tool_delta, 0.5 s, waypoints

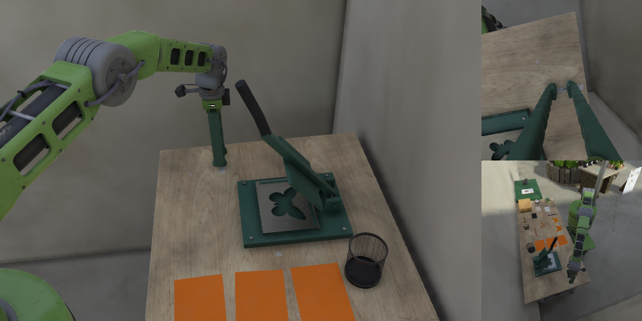R -111 849 973, 0 100 0, -1 0 100, 30. Camera 1751, -4 67 74, 100 6 0

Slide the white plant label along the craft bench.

R564495503500500500500
